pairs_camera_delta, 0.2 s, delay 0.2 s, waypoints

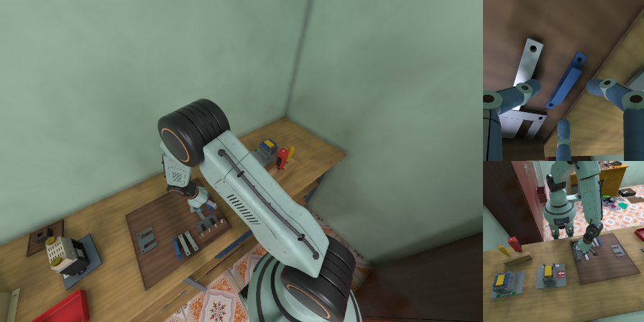R -170 213 799, 24 53 82, 78 -61 17, 65, tips 0 -40 147, 35 20 147, -35 20 147. Base. Camera 768, 0 -68 -73

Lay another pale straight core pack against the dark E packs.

position x=-2 y=+2 z=-1 rotation rx=-0.2 ry=-0.2 rz=+0.2 grip=-1 index index_x=+0 index_y=+0 index_z=+0 middle middle_x=+0 middle_y=+0 middle_z=+0 | base forward=+0 left=+0 turn_left=+0.0
